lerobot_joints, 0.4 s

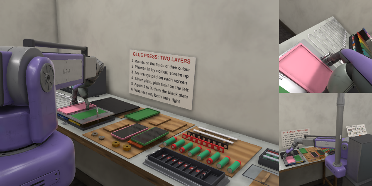R joints -36 83 143 31 -60 -66, 550 477 851, 8 0 -100, 0 100 0, 87, tips 15 -4 122, 24 98 121, 6 99 123, -9 32 78, -18 32 70. Torso joints 633. Base. Camera -128 -519 1237, 71 65 -27, 68 -73 2
{"j1.pos": -36.1, "j2.pos": 82.7, "j3.pos": 143.4, "j4.pos": 31.4, "j5.pos": -59.9, "j6.pos": -65.9, "grip.pos": 94, "thumb_x.pos": 14.8, "thumb_y.pos": -4.0, "thumb_z.pos": 122.2, "index_x.pos": 23.8, "index_y.pos": 98.1, "index_z.pos": 120.8, "middle_x.pos": 6.0, "middle_y.pos": 98.5, "middle_z.pos": 122.6, "ring_x.pos": -8.8, "ring_y.pos": 31.8, "ring_z.pos": 78.3, "little_x.pos": -18.0, "little_y.pos": 32.1, "little_z.pos": 70.1, "t1.pos": 633.0, "forward.pos": 0.0, "left.pos": 0.0, "turn_left.pos": 0.0}

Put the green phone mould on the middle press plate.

{"j1.pos": -29.4, "j2.pos": 84.2, "j3.pos": 145.2, "j4.pos": 33.6, "j5.pos": -65.5, "j6.pos": -70.9, "grip.pos": 94, "thumb_x.pos": 14.8, "thumb_y.pos": -3.8, "thumb_z.pos": 121.9, "index_x.pos": 23.8, "index_y.pos": 98.8, "index_z.pos": 121.3, "middle_x.pos": 7.0, "middle_y.pos": 99.4, "middle_z.pos": 122.6, "ring_x.pos": -8.7, "ring_y.pos": 31.3, "ring_z.pos": 77.3, "little_x.pos": -17.6, "little_y.pos": 32.5, "little_z.pos": 71.0, "t1.pos": 633.0, "forward.pos": 0.0, "left.pos": 0.0, "turn_left.pos": 0.0}
